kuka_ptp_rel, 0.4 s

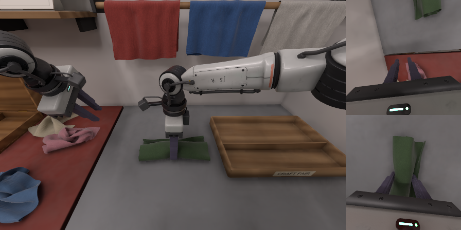R joints 109 7 -112 80 -67 75 -24, 481 -3 19, -1 0 -100, 100 0 -1, 60. L joints 133 57 -125 110 -89 62 -40, 544 271 130, 50 -8 -86, -87 0 -50, 30. Torso joints 210. Base. Camera 157 0 413, 80 0 -60, 0 -100 0

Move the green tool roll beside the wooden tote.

R: PTP_REL {A1 -0.01, A2 -0.05, A3 -0.03, A4 -0.14, A5 -0.21, A6 -0.11, A7 -0.05}
R: GRIP(55.6)
